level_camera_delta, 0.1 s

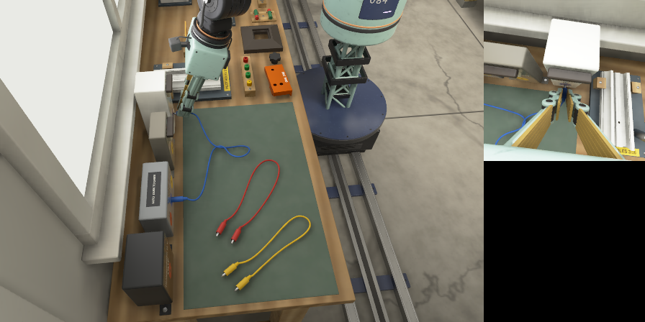R -158 739 706, -36 93 -3, -9 0 100, 12. Base. Camera 1546, 0 82 58, 100 0 0

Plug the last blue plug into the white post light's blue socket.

R492500499500500500488 B500500500
